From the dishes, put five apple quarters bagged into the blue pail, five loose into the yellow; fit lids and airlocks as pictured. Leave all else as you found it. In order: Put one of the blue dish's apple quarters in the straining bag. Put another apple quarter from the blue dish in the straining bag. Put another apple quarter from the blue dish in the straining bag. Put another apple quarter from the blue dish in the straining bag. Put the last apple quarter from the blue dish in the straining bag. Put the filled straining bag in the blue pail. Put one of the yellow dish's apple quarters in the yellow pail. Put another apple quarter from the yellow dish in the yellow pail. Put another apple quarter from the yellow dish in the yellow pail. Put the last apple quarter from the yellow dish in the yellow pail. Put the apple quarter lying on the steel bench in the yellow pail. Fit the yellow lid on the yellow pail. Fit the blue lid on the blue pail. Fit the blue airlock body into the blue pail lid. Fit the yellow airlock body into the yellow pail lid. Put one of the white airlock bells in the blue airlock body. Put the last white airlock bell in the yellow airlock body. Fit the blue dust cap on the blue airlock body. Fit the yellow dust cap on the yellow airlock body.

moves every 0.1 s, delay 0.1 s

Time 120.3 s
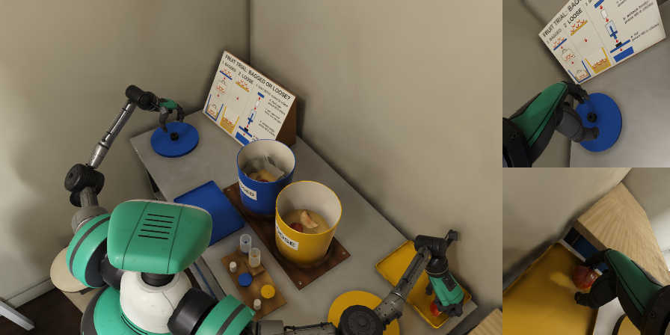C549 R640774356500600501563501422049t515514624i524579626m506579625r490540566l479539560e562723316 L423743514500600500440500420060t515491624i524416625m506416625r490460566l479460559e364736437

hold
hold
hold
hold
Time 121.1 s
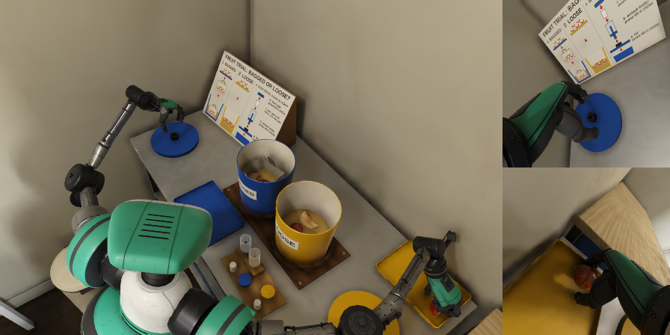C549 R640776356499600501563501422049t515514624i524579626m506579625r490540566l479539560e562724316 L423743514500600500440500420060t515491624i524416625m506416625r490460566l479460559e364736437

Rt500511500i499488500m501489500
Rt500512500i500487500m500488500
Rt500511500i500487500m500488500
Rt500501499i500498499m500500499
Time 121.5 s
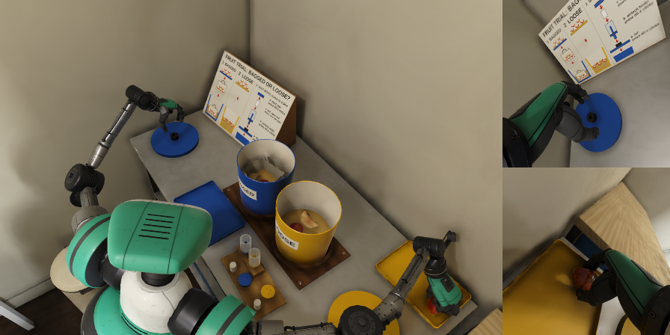C549 R640776356500600501563501422033t515522625i524569626m506570626r490540566l479539560e562724316 L423743514500600500440500420060t515491624i524416625m506416625r490460566l479460559e364736437

Rt501509497i499497498m500498498r500500499l500500498
Rt502517495i499495497m499496497r500500497
Rt502518496i499493498m499493498l501500497
Ri499491498r500500497
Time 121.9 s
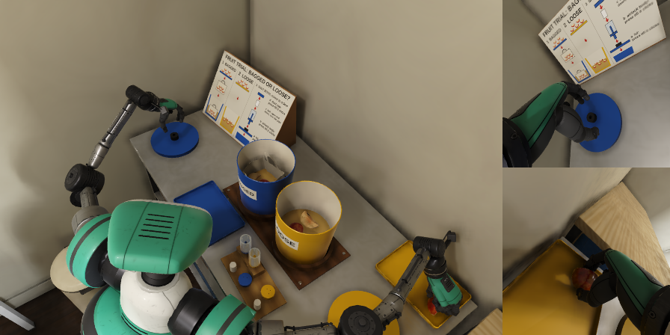C549 R640776356499600501563501422032t515523624i524569625m506570625r490540564l479539558e562724316 L423743514500600500440500420060t515491624i524416625m506416625r490460566l479460559e364736437

Rm500492498r500500497l501501497
hold
Rr500500497l500500498
Rr500500497l500500498
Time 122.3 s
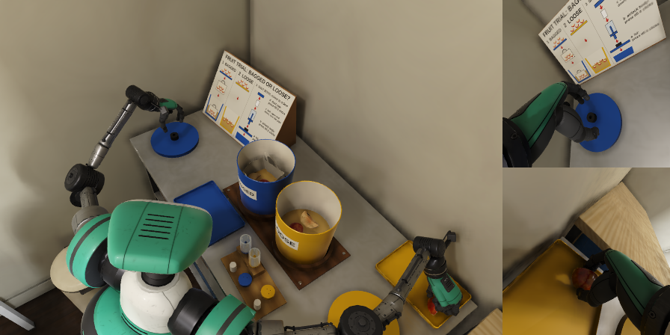C549 R640776356499600501563501422031t515523624i524569625m506570625r490540561l479540555e562724316 L423743514500600500440500420060t515491624i524416625m506416625r490460566l479460559e364736437

R499491500
R498476501r500501498l500501498
R490463509500496500500
R476458522501489501500e499482488
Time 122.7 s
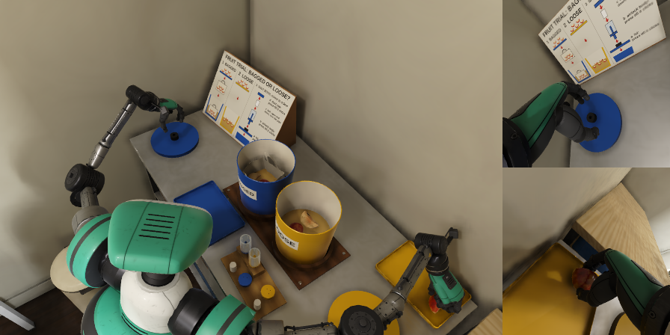C549 R639770357500600500563501423031t515523624i524569625m506570625r490541558l479540553e562723316 L423743514500600500440500420060t515491624i524416625m506416625r490460566l479460559e364736437

R465458532502483502500r499501499l500501499
R461458536501481503500
R460458538501480503500
R459459538502480503500r500501499
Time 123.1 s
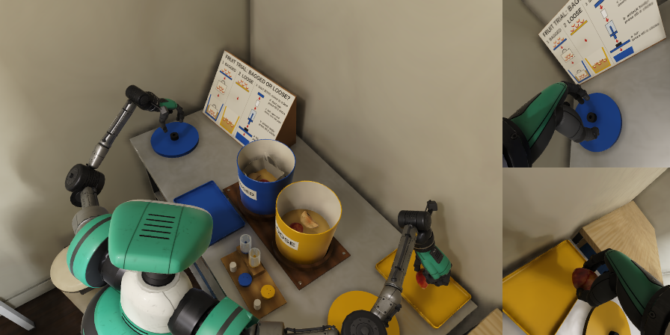C549 R625752370497600502580503440031t515523624i524569625m506569625r490542557l478542552e561716312 L423743514500600500440500420060t515491624i524416625m506416625r490460566l479460559e364737437

R459459538502480503500e497484507
R459459538501480503500e496482513
R459459538501480503500e495482518
R459460538501481504500e493482520
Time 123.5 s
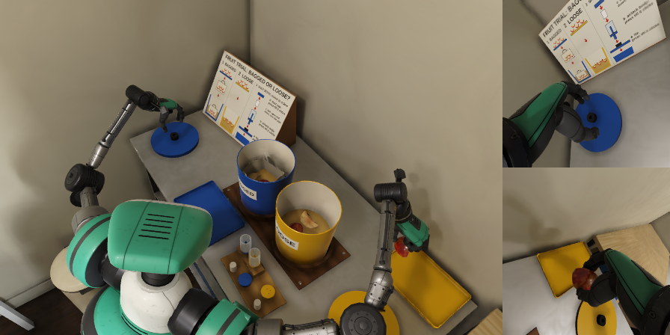C549 R607735386494600502594507466031t515523624i524569625m506569625r490542556l478542551e560710314 L423743514500600500440500420060t515491624i524416625m506416625r490460566l479460559e364736437

R456462537501480504500e492482519
R451466534501479503500
R445473528501479503500e492482510
R440480523500480503500e490477504
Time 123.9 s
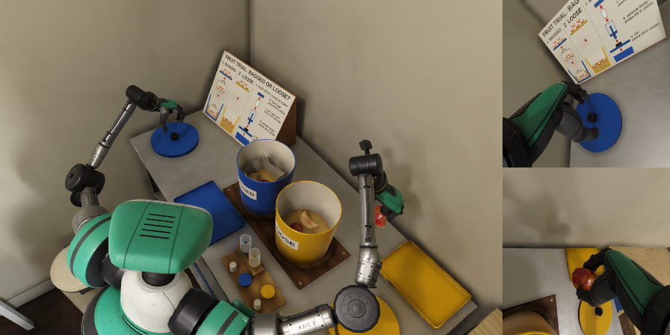C549 R587720400489599500599511495031t515523624i524569625m506569625r490542556l478542551e557703322 L423743514500600500440500420060t515491624i524416625m506416625r490460566l479460559e364737437

R437486518500480503500e492482502
R435491515500480503500e493486502
R437500513500482504500e493487502
R442512512499483503500e496494505
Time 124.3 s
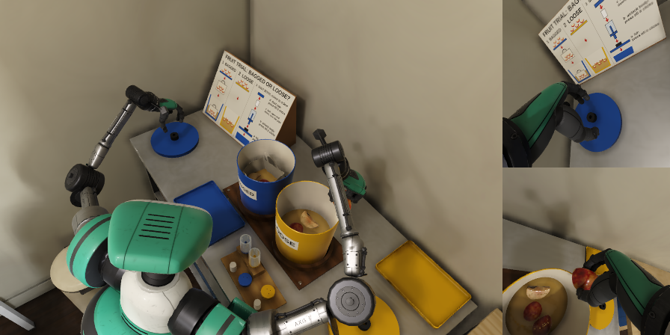C549 R560715407487599496596514524031t515523624i524569625m506569625r490542556l478542551e554695324 L423743514500600500440500420060t515491624i524416625m506416625r490460566l479460559e364737437

R456527509499487503500e501503503
R475542505500493502500
R491552502500497501500
R498555500
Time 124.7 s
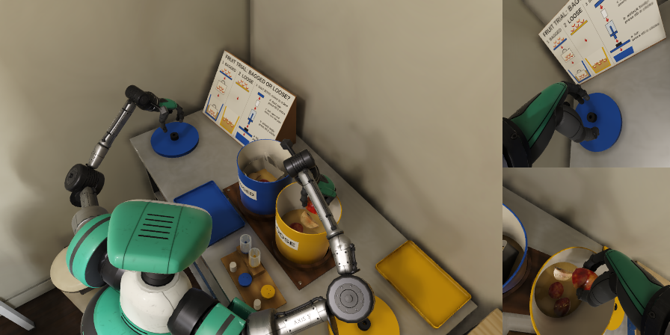C549 R544728410485599493591516538031t515523624i524569625m506569625r490542556l478542551e554695325 L423743514500600500440500420060t515491624i524416625m506416625r490460566l479460559e364736437

R500550499e508517494
R500542499
R500527499
R500512499
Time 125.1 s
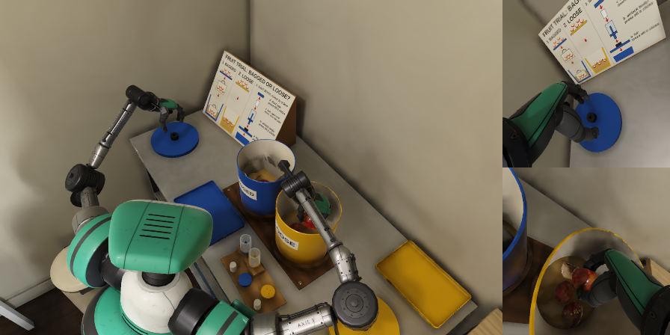C549 R544748410485598492591517539031t515523624i524569625m506569625r490542556l478542551e557703323 L423743514500600500440500420060t515491624i524416625m506416625r490460566l479460559e364737437

hold
R500500500
hold
Rt500508499i499496500m500496499 L501500491500497500500
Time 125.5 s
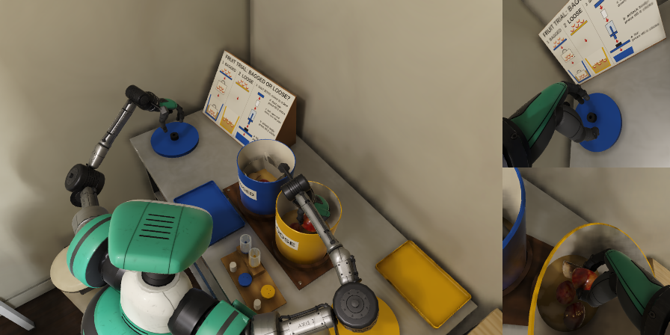C549 R544749410484599493591517539031t515523624i524569625m506569625r490542556l478542551e557704323 L423743514500600500440500420060t515491624i524416625m506416625r490460566l479460559e364737437

Rt499500500i500499500m500499500 L503500476500492500500
Rt500499500i500501500m500501500 L506499458500486500500
Rt500499500i500502500m500502500 L508499442500480500500
Rt501499500i500503500m500503500 L508500441499480500500
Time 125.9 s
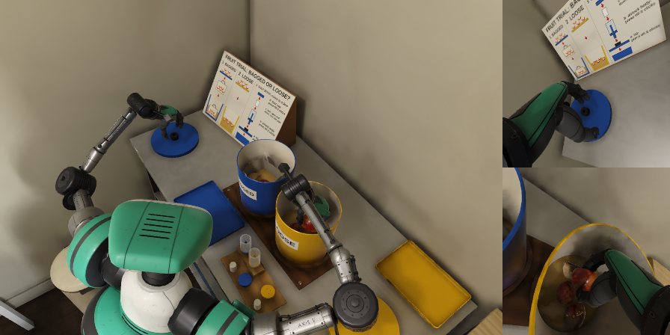C549 R544749410484598493591517539034t515521624i524570625m507571625r490542556l478542551e557704323 L425743502500600501452501412060t515491624i524416625m506416625r490460566l479460559e358736434

Rt500498500i500503500m500503500 L506500452499484500500
Rt500496500i500506500m500505500r500500503l500499501 L504500470499489500500
Rt500496500r500499504l501497503 L502500486
Rm500503500r500497505l501498505
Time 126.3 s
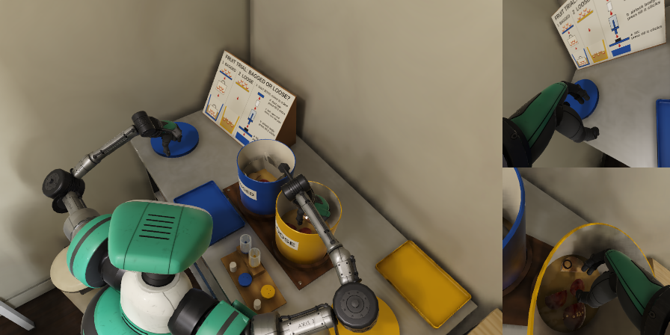C549 R544749410484598493591517539041t515518624i524575626m507575625r490542558l478541552e557704323 L428743485500600501472501404060t515491624i524416625m506416625r490460566l479460559e351733429

Rr500499505l500499503
Rr500499504l500500502
Rr500501503l500500502
R500498500r500500502 L500499500
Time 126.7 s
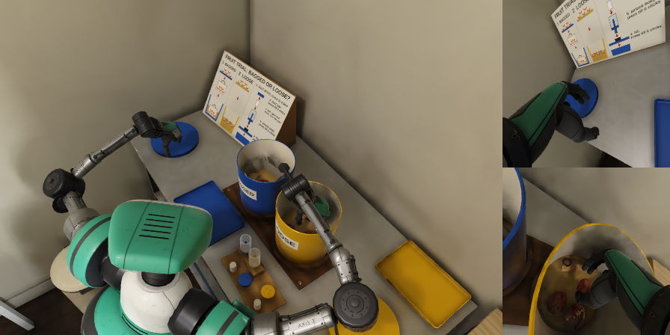C549 R544749410484599493591517539045t515516624i524577626m507577625r490540563l478539556e557704323 L428743485500600500472500404060t515491624i524416625m506416625r490460566l479460559e351733429

R499494499r500500502e501503500 L499494499e500495499
R499486499501500500500l500500502e501504501 L499486499e501491498
R499479498e499499500 L499478498501500499500e502485497
R499475498e497493501 L499474498e503483497
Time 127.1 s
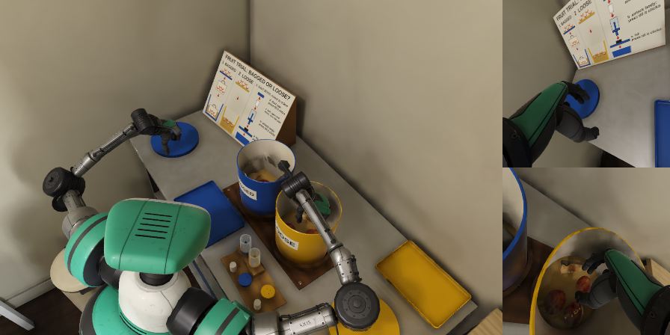C549 R544745410484599494591517539045t515516624i524577626m507577625r490540566l478539558e558705323 L428739484500600500472500404060t515491624i524416625m506416625r490460566l479460559e352732429

R499472499l501500501e496491502 L499471499e506482499
R500473500e495489502 L500473500e506482499
R500478500e495488501 L501477500e504482498
R500480500e495488500 L500479500e503483497
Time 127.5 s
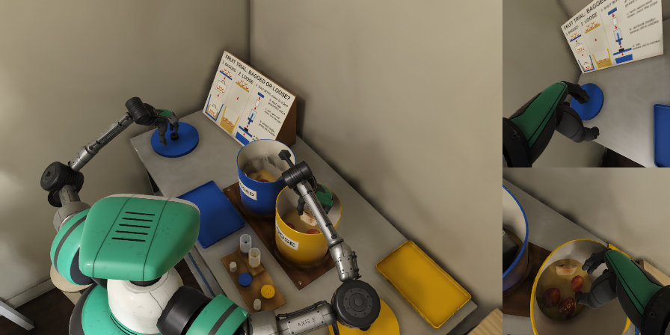C549 R544733410484599494591517539045t515516624i524577626m507577625r490540566l479539560e556701324 L427727484501600501472501404060t515491624i524416625m506416625r490460566l479460559e354724428

R500481500e495487500 L500481500e502483496
R499481500e494486500 L500481500e502482496
R499480500e494486500 L500479500e503481496
R500479500e494487501 L501478500e504481497
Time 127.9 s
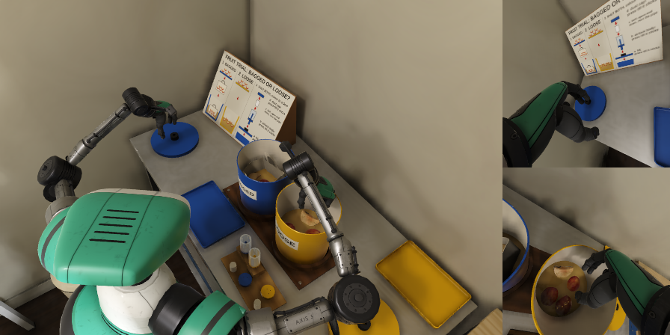C549 R543725410484599494591517539045t515516624i524577626m507577625r490540566l479539560e554695324 L427719484501600501472501404060t515491624i524416625m506416625r490460566l479460559e355716427

R500480500e494488501 L500479500e504482497
R500482500e494489501 L501483500e503483497
R500483500e494491502 L500483501e504484497
R500485500499500500500e493494503 L501484501e505486497
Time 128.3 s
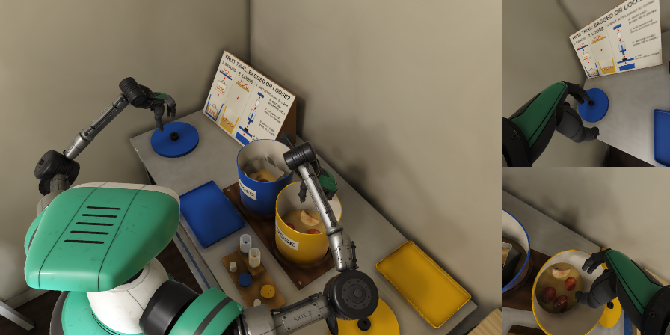C549 R544716410484599494591517539045t515516624i524577626m507577625r490540566l479539560e551690324 L427710484501600501472501404060t515491624i524416625m506416625r490460566l479460559e357709426

R500489501e493496503 L501488500e503486495
Re494503503 L500495500500500501500e503493497
L500500500
R500502500
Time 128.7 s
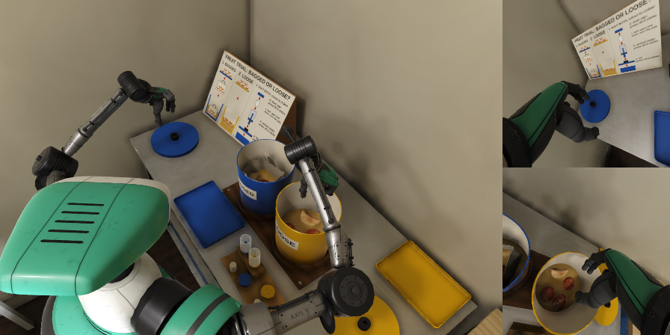C549 R544713410484599493591517538045t515516624i524577626m507577625r490540566l479539560e549689325 L427707484500600500472500404060t515491624i524416625m506416625r490460566l479460559e358704424

L501498501
hold
hold
hold
